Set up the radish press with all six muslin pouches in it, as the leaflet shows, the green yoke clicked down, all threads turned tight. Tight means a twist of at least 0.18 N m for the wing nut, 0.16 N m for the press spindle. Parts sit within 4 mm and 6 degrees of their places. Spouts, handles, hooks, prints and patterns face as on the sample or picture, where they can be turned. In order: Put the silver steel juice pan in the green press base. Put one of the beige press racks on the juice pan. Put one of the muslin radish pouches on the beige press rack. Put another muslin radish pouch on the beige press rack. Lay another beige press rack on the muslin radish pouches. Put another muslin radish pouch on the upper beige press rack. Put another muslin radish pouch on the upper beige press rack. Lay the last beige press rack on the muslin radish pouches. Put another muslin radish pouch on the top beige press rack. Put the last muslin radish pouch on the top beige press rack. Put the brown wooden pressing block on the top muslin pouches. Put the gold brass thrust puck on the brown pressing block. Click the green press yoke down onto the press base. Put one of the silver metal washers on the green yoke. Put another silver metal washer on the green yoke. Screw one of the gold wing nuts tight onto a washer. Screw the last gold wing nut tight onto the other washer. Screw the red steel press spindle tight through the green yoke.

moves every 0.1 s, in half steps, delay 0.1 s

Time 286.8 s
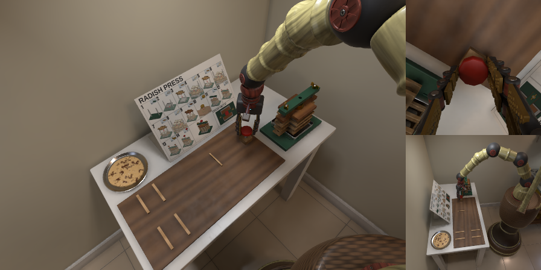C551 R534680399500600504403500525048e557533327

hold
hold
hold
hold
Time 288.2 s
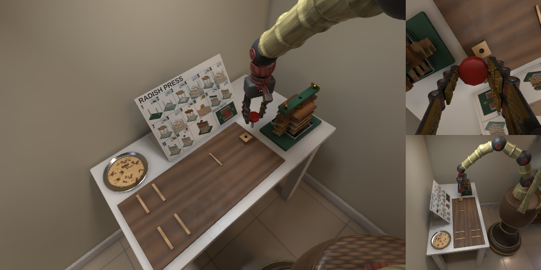C551 R540658400499600504404500471048e564520320

R541426509500392497500
R539428510500392497500
R541428509500392497500
R544432509500392497500
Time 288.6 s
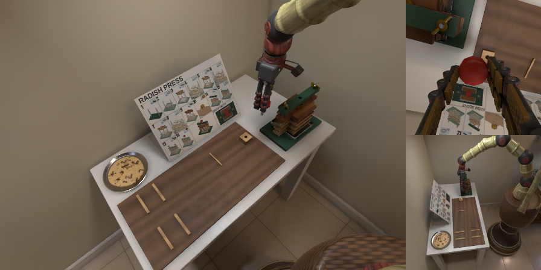C551 R549643403498600502451501413048e570514316

R548434510501394499500
R558446512501394499500
R567458517503392497500
R578476520503392497500
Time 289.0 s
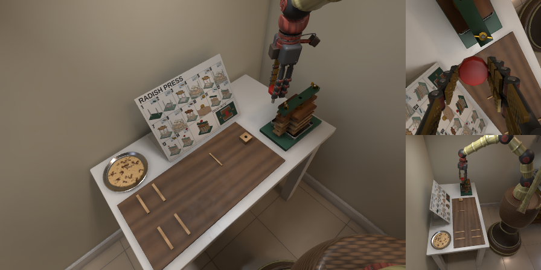C551 R558630405498600501524501403048e575510313

R587490523502394496500
R594498525503400497500
R594502525503408497500
R574512518501434499500
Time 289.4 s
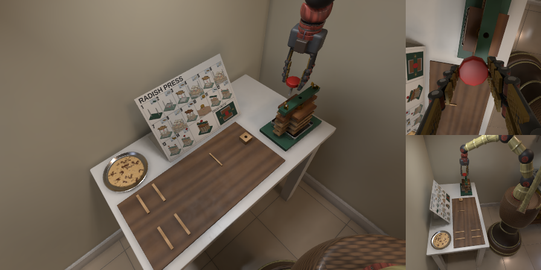C551 R575628410499600500583501444048e581511316

R548524510501460499500
R521528502501482499500
R506520497
R500508497
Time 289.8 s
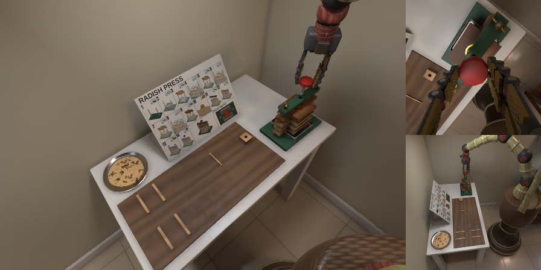C551 R586633413499600500597501475048e586514319

hold
hold
hold
hold
hold
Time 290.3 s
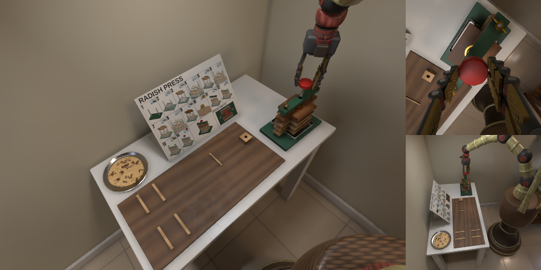C551 R586634413500600501597501475048e586514319

R501498499
R501500499
R501502499
R501502499
R501504499
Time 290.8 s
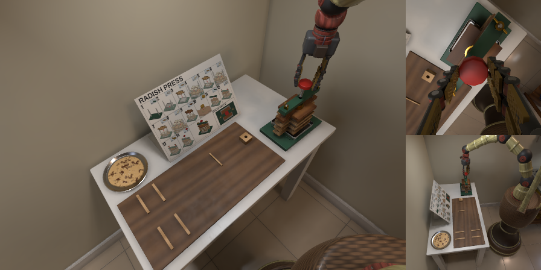C551 R586635414500600501597501475048e586515320

R501504499
R501506499
R501506499
R500508497
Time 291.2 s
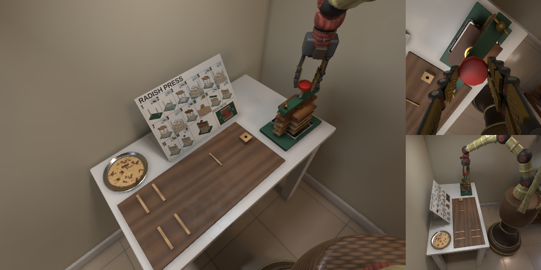C551 R586636414500600501597500475048e586515321

R501496499
hold
R501494499
hold
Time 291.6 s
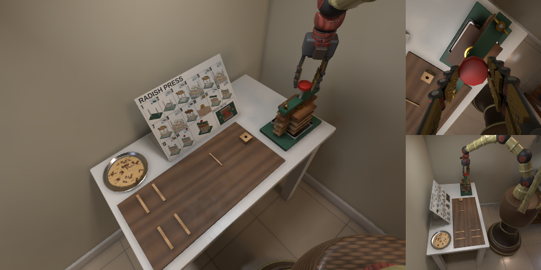C551 R586637414500600500597500475048e586516321

hold
hold
hold
R503496497
R504494499
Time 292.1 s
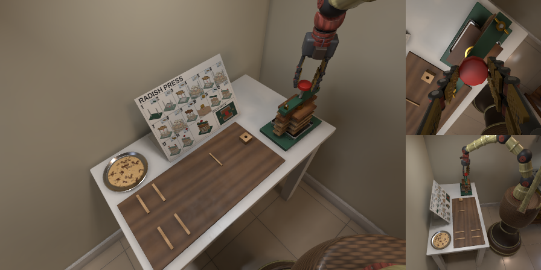C551 R586636414500600501597501475048e586515320

hold
R504494499
R504494496
hold
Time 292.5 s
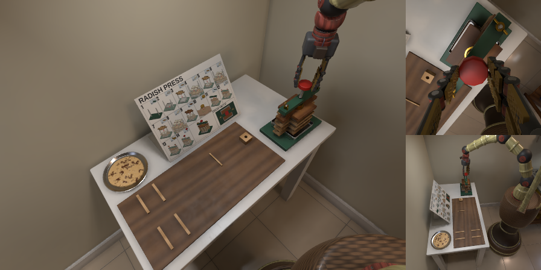C551 R586636414500600501597501475048e586515320

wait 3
R501496499
hold
hold
R500496497
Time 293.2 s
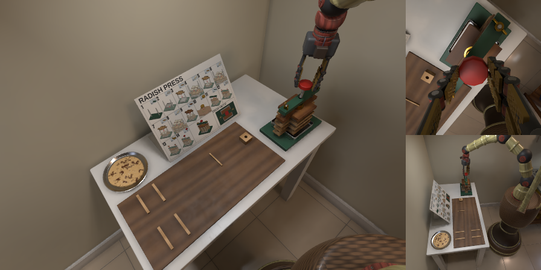C551 R586636414500600501597501475048e586515320

hold
R499498496
hold
R499500496
R502502496
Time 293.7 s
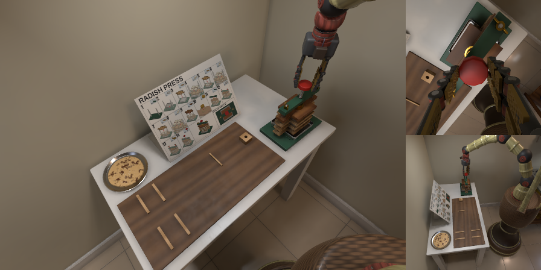C551 R586636414500600501597501475048e586515320

R502506496
R503508497
R501508499
R501506499
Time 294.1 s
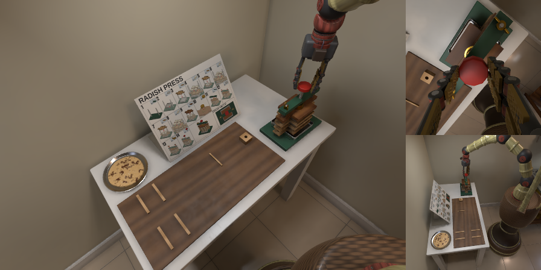C551 R586638413500600501597501475048e586516321

R501506499
R502506496
R502506496
R502496496
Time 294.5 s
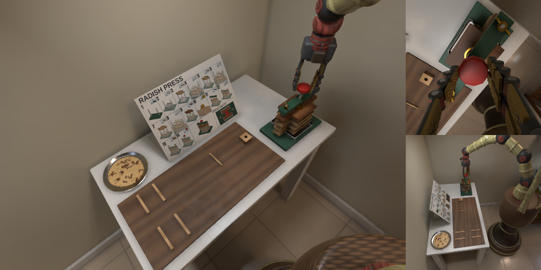C551 R586640414500600501597501475048e586517321

hold
hold
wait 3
R502496496500528500505
R502496496499560501500
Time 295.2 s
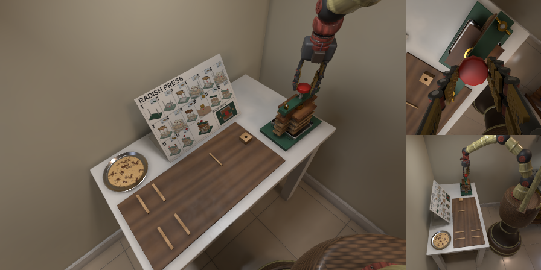C551 R586640414500600501597500474048e586516321

R502498496499594501500
R499498496499614501500
R500498497499624501500
R500498497500626503500
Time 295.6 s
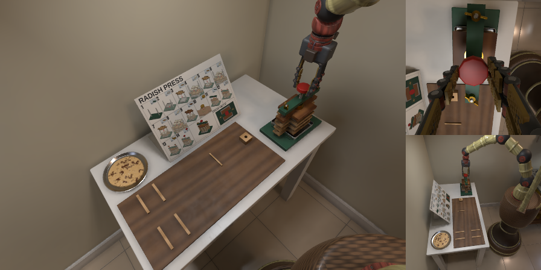C551 R586640414501600501559501419048e585516321

R500498497500628503500
R500498497500626503500
R500498497500626503500
R501498499500626503500
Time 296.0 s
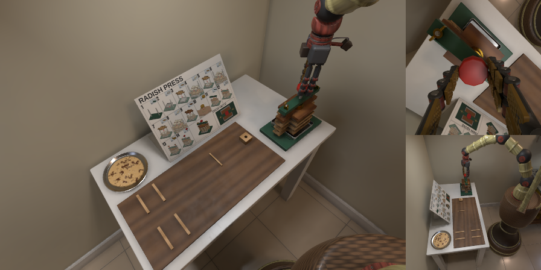C551 R586640414501600501475501403048e585517322

R501498499500626503500
R501498499500626503500
R501498499500626503500
R501498499500626503500
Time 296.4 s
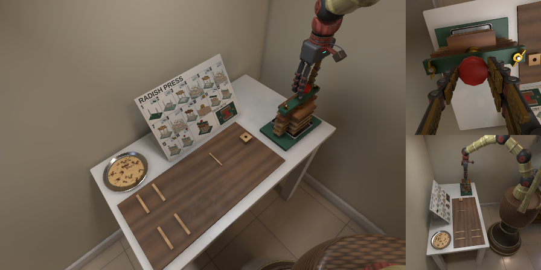C551 R586640414501600501409501458048e585517322

R503498497498626504500
R503498497498626504500
R503498497501626504500
R503498497501626504500
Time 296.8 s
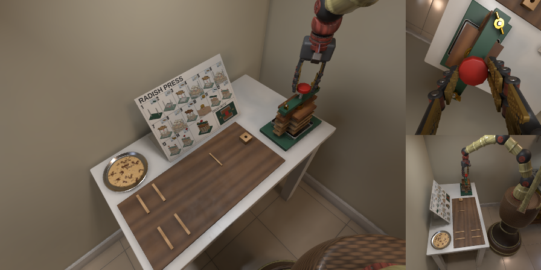C551 R586640414501600500410501544048e585517322

R503498497501626504500
R503498497501626504500
R504498496501626501500
R503498494501626501500
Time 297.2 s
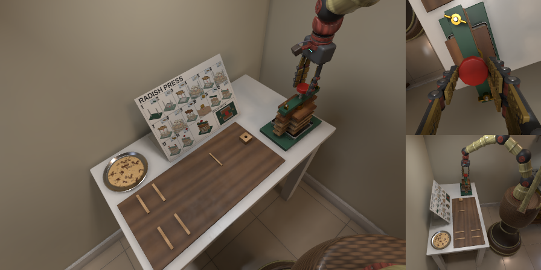C551 R586640414500600500477500597048e586517322

R503498494501626501500
R503498494500626500500
R502498496500626500500
R502498496500622500500
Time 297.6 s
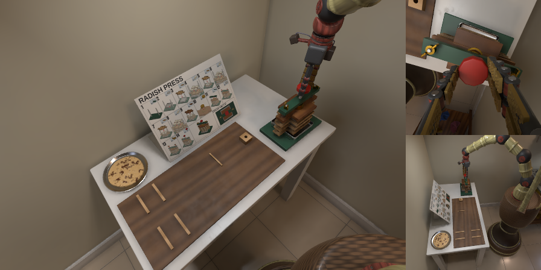C551 R586640414500600501561500579048e586517322

R502498496500604500500
R502498496499582501510
R502498496499548501509
hold
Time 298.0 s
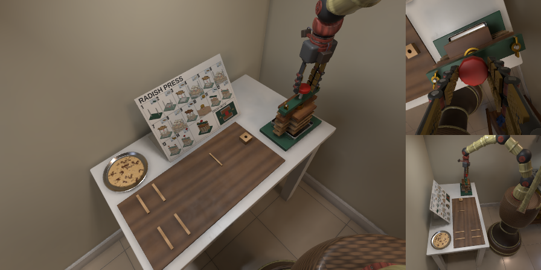C551 R586640414500600501597500523048e586517322

hold
hold
hold
hold
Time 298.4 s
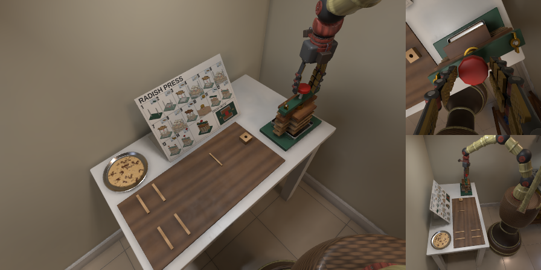C551 R586640413500600501598500520057e586517322

hold
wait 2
R503496497501472499500
R501496499501440499500
R501496499500406500500
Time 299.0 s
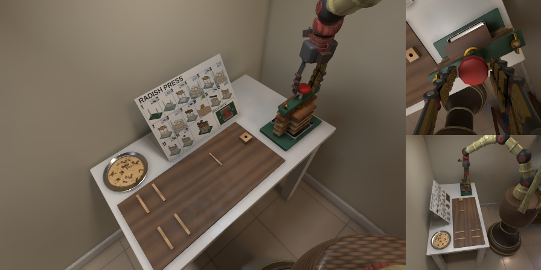C551 R586640413500600501596500526057e586517322

R501496499500386500500
R501496499501376499500
R501496499501374499500
R501496499501374499500
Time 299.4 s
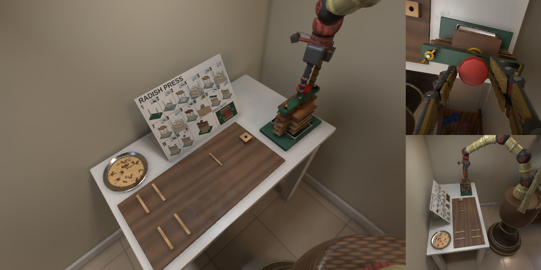C551 R586640414500600501553499585057e586517322

R501496499500374500500
R501496499500374500500
R503496497500374500500
R503496497501374499500
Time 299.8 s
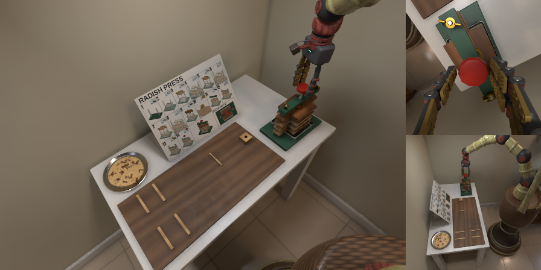C551 R586640414500600501468499595057e586517322

R503496497501374499500
R500496497501374499500
R500498497500374500500
R501498499500372500500
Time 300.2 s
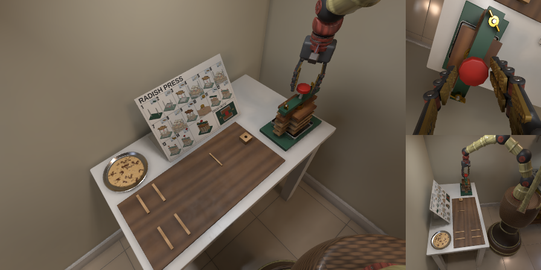C551 R586640414500600501406500535057e586517322

R503498497501372499500
R503496497501374499500
R502496496501374499500
R501496499501374499500
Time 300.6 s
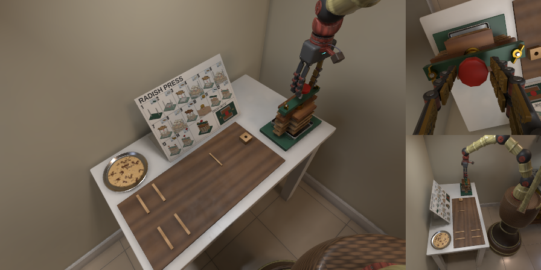C551 R586640414500600501414500449057e586517322

R501496499501374499500
R501496499500374500500
R503496497500374500500
R503498497501374499500
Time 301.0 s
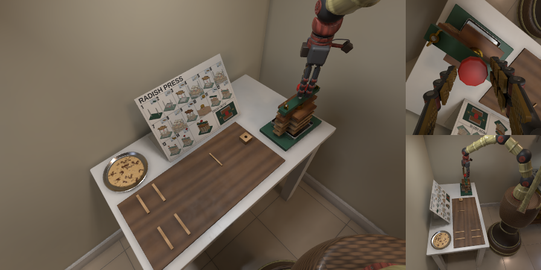C551 R586640414500600501486500401057e586517322

R503496497501374499500
R500496497501374499500
R501496499500376500500
R501498499500394500500
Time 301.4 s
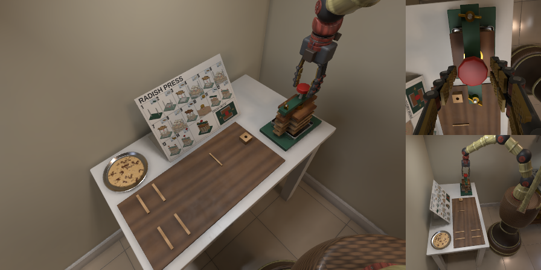C551 R586640414500600501568500427057e586517322

R503498497501418501486
R502496496501454501500
R502494496500482500500
hold
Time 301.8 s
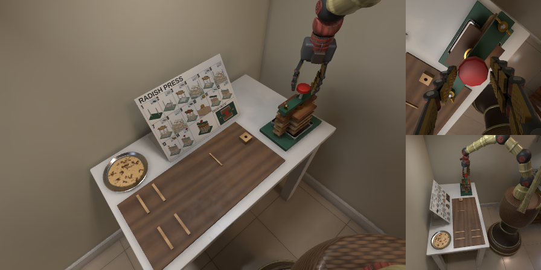C551 R586640414499600501597501477057e586517322

R501498499
hold
hold
hold
